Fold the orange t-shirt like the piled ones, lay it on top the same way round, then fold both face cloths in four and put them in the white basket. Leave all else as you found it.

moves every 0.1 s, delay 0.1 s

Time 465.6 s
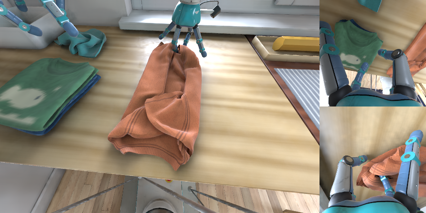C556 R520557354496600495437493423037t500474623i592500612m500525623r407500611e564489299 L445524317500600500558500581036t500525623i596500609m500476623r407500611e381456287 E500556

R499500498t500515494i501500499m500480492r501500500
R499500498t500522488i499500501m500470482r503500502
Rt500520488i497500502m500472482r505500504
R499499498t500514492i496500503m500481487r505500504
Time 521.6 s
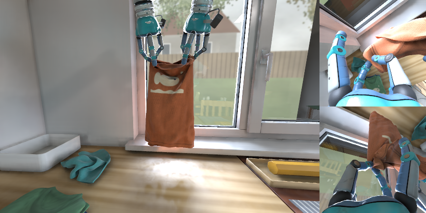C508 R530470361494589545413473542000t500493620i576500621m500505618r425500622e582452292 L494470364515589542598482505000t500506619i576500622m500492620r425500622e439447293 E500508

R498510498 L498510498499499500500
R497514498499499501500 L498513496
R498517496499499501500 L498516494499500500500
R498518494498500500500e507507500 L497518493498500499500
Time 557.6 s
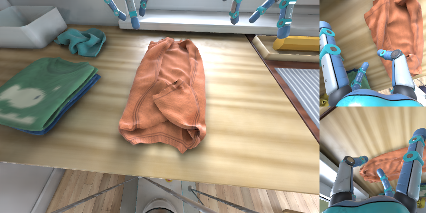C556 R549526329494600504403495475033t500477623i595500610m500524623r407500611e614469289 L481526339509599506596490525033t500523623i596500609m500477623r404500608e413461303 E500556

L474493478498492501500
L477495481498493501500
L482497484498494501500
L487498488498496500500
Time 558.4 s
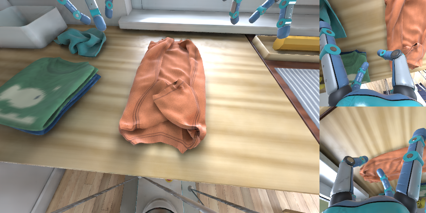C556 R549526330494600504403495475033t500477623i595500610m500524623r407500611e614469289 L466524327507600503591492541033t500523623i596500609m500477623r404500608e397458297 E500556

R499501498500501500500t500501500m500499500 L501501500500501500500
R498503497499502500500 L503503500500503500500m500501500
R498506496499503500500t500505498i501500499m500493497r498500498 L504506500500505501500t500495498i499500500m500507497r501500501
R497507496499504500500t500503500m500496500r497500497 L505508500500506501500t500497500i500500499m500503500r501500500
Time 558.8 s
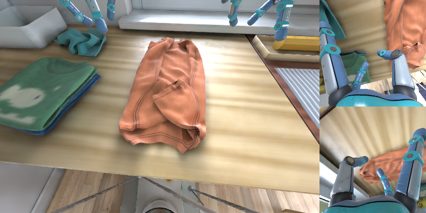C556 R549527329494600503403495477031t500478623i595500610m500523623r407500611e614469289 L467525327507600502592493538032t500523623i596500609m500477623r404500608e398458298 E500556

R496509495499505499500t500506498m500491497r498500498 L506510500500508501500t500495498i499500500m500508497
R496511495499506499500t500513494i498500501m500481491r500500499 L507512500500509500500t500487494i498500502m500519490r502500502
R497512495499506499500t500501500i502500498m500499500r497500497 L507513501500509500500t500497501i501500499m500502501r498500498
R496512495499506500500t500506498i501500499m500492497r498500498 L507513500500509501500i502500499m500497504
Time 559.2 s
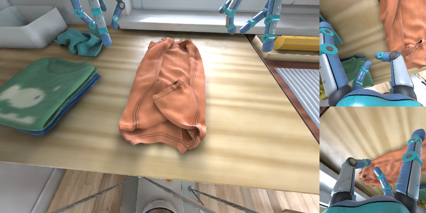C556 R547532327495600502401495485007t500488619i593500612m500509618r409500613e612472289 L470530328506600501596494527009t500513619i594500610m500491618r407500612e401461299 E500556

R496512496499506500500t500496504i504500496m500507505r495500495 L506513500500509501500t500503504m500494506
R496512496499506500500t500499503m500502504 L506513500500509501500t500497499i500500501m500504499
R496512496499506499500t500500503m500502504 L506513500500509501500t500485492i496500504m500521487r500500499
R496512496499506499500t500505498i503500498m500494497r496500497 L506513500500509501500t500496500i499500500m500503500r497500497
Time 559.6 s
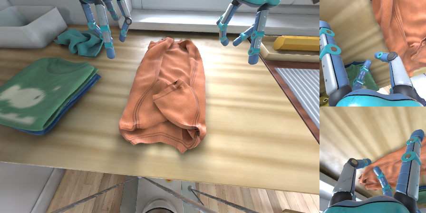C556 R546538326496600501400496494014t500486623i593500612m500513623r408500612e611475290 L472537328505600500599495514011t500513622i596500609m500489622r407500611e405465300 E500556

R496512496499506500500t500516491i501500499m500478486r499500499 L505513500500508501500t500496498i499500500m500506497r498500498
R496513496499505500500t500502499i503500497m500498499r496500497 L504514500501508500500t500504504i502500498m500493506r495500496
R496513496500505500500t500505498i501500499m500494497r499500499 L504514500501507500500t500501501m500499501
R497513496500504500500t500497503i502500498m500506505r498500498 L504514501500506500500t500492496i499500502m500511493r498500499
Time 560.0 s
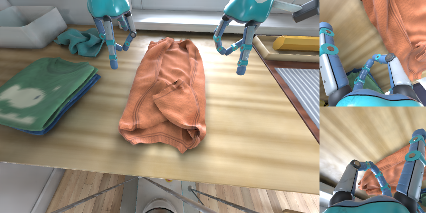C556 R544544324496600500400496502000t500492620i594500610m500504619r405500610e609479290 L474543329504600500600496501003t500509622i595500609m500493621r407500612e408469301 E500556

R497514496500504500500t500499501i501500499m500501502 L504514501500506500500t500499500i501500500m500499500r498500498
R496514497500504500500i497500503m500502502r501500500 L503514500501506500500t500494497i497500502m500508495r501500500
R496513497500505500500t500502501i501500499m500499502r497500497 L503514500501506500500t500502502i501500499m500496504r498500498
R496512498500504500500t500502502i501500499 L504513499500506500500t500499503m500498504
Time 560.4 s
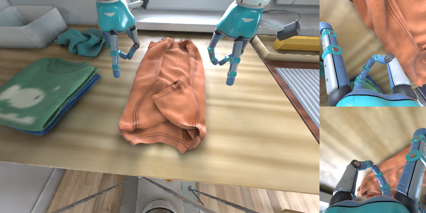C556 R542551323496600500400496509001t500492621i595500610m500506621r408500612e608483290 L476550329503600500600497492000t500506621i594500611m500496619r406500610e411473302 E500556

R493512499500503500500t500502501m500498501 L507512499500504500500t500499502m500498503
R490510499t500504500m500496500 L508510499500502500500t500496501m500503501
R488505500t500508495i502500498m500487492r497500498 L509505498t500495497i502500498m500507496
R487501500t500519486i499500500m500472478r500500499 L510500498t500483489i499500500m500524483r504500503
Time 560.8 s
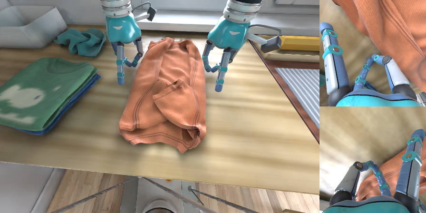C556 R539556323496600500401496513000t500494623i594500611m500505624r407500611e604487290 L479555329503600499599497487000t500505624i594500610m500494623r404500609e415477302 E500556

R487498501t500523483i496500503m500468472r504500503 L511498498t500479484i496500504m500529476r505500504
R488498501i494500505m500469472r505500504 L511498499t500486491i492500506m500520486r505500504
R490498500t500528475i496500503m500463459r505500504 L509498499t500486491i493500505m500520486r505500504
R493498500i498500502r505500504 L506498499t500476481i496500503m500532470r505500504
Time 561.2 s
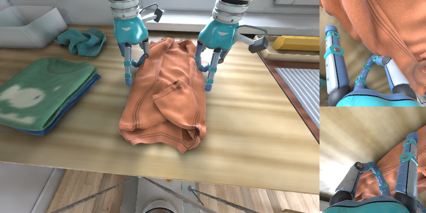C556 R534556324496600500401496512000t500497622i587500616m500503622r410500613e600488292 L484555329503600499599497487000t500504622i588500615m500496622r409500612e419478302 E500556

Rr506500504 L503498499t500471474i496500502m500537460r506500504
R499498499r506500504 Li498500501r506500504
Rt500527476i499500500 Li498500501r506500504
Rr504500502 Lt500472475i496500502r506500503
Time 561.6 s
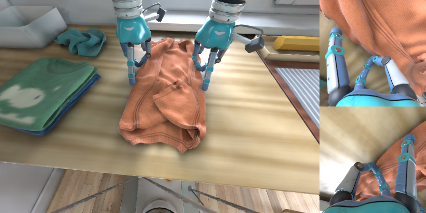C556 R532556324496600500401496513000t500497621i584500618m500504622r416500618e598488293 L485555329503600499599497487000t500503622i583500618m500497622r415500617e420478302 E500556

Lr506500503
Rr503500501 Li496500502r506500503
Rr503500502 Li496500502r505500503
Rr504500502 Lr504500502
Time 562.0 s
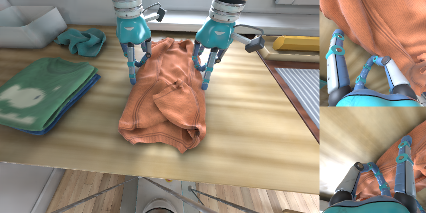C556 R532556324496600500401496513000t500497621i580500620m500503622r420500620e598488293 L485555329503600499599497487000t500503622i579500620m500497622r422500620e420478302 E500556

Li497500501
Rr501500500
R500498499r501500500 L500498499i498500501
R500492499r501500500 L500493499
R500485499 L499486499
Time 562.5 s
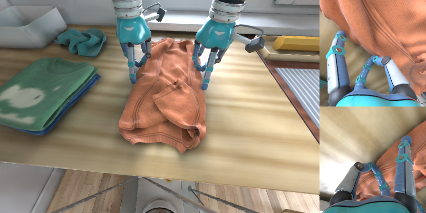C556 R532556324496600500401496513000t500497621i580500620m500503622r423500621e598488293 L485555329503600499599497487000t500503622i576500622m500497622r425500622e420478302 E500556

R501479499501501500500e504486503 L498480498501500499500
R502476498501500500500t500526476 L498477498t500473475m500536461
R502476497501495500500t500520484m500469472r495500498 L498477497500496500500t500479483i506500497m500530473r494500497
R502478496501491500500t500506495i509500494m500488491r488500494 L497479495499491500500t500494495i514500492m500511492r488500494
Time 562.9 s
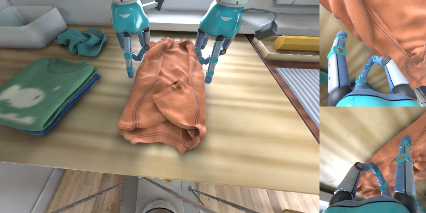C556 R533548323496600501401496513000t500497621i580500620m500503622r425500622e600483294 L484548328504600500599496487000t500503622i575500622m500497622r425500622e418473303 E500556

R503480494500488500500t500493501i513500491m500506500r485500491 L496480493499487500500t500507501i514500491m500494501r482500489
R503481491500486501500t500493501i512500491m500508501 L496481492499486500500t500507501i511500493m500492502r484500489
R503482489501486501500t500491501m500510501r490500493 L497483490499486499500t500508501i510500492m500490502
R503484488501485501500r493500494 L497484488499485499500
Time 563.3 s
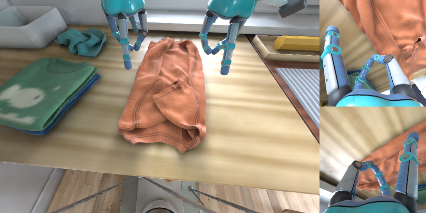C556 R534540321495600501400496496001t500492622i590500614m500507622r411500614e603478294 L483540326504600500600496504002t500508623i589500614m500493622r408500613e414469303 E500556

R503485486501485501500t500495501i504500497m500506501 L496485487499485499500t500505500i505500496m500494500
R504487484501486501500t500496501m500505501 L495487486499486500500t500504500m500496500
R504489482501486500500t500497500 L495489483499486500500t500504500m500496500
R504491481500486500500t500497500i503500497m500503500 L496490482500486499500t500503500m500496500e490492497
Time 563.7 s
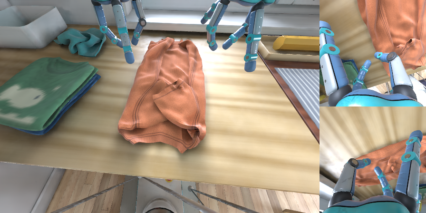C556 R535534315494600502404494474017t500485623i592500612m500515623r405500609e607475292 L481534320506600499596495526017t500515623i597500608m500485623r404500609e410465302 E500556

R503493482500487501500i503500497 L496493483500487499500e493492498
R503495483500489501500t500498500i503500497m500502500 L496495484499489500500t500502500e493495498
R503497486500492500500 L497497487499492500500
R501498490501494500500 L498497491499494500500m500499500
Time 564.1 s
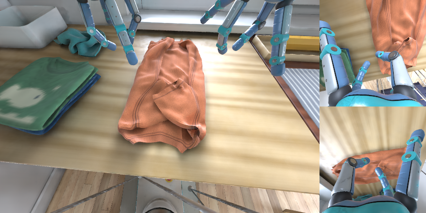C556 R536531308493600501411494456023t500482623i593500611m500518623r404500608e610473291 L479531313507600500590494544023t500518623i597500608m500482623r404500609e406462301 E500556

R501499494 L499499494
R501499498 L500499497500499500500
hold
hold
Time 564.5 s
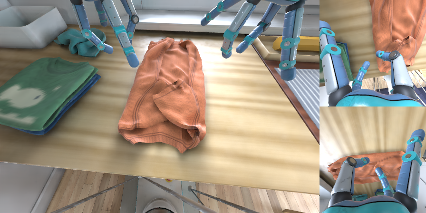C556 R537531305493600501413494451024t500481623i593500611m500519623r404500608e611473290 L479531311507600500587494549025t500519623i596500608m500481623r404500609e405462301 E500556

R498500503500502500500
R497501508499505500500
R495503512499508499500
R493504514500510499500t500501500m500499500
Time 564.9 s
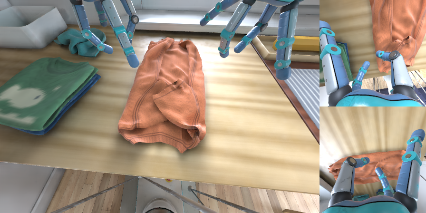C556 R536532307493600501411494454024t500481623i593500611m500519623r404500608e610474290 L479531311507600500587494549025t500519623i596500608m500481623r404500609e405462301 E500556

R493507517500512499500
R493510518499514499500m500498499
R493512518499515498500t500501500m500499500
R493512517500515498500m500498500
